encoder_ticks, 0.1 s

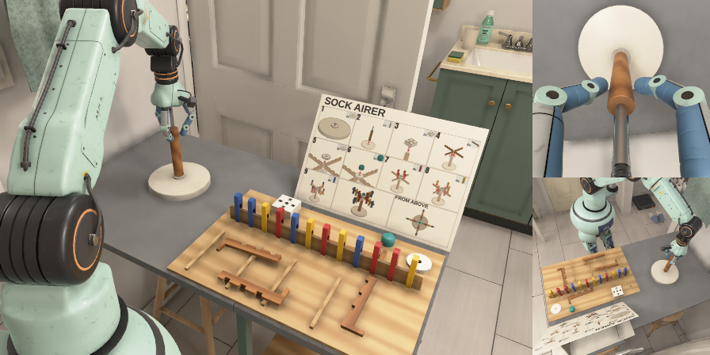R joints -3 46 69 0 61 -114, 622 37 988, 0 0 -100, -46 89 0, 33, tips 0 -25 147, 21 12 146, -21 12 146. Torso joints 315. Base. Camera -402 -337 1540, 83 10 -55, 12 -99 0
2009,2567,2828,2045,2746,755,33,0,-25,147,21,12,146,-21,12,146,315,0,0,2048

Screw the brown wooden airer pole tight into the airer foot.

2009,2567,2828,2043,2746,420,25,0,-20,147,17,10,146,-17,10,146,315,0,0,2048
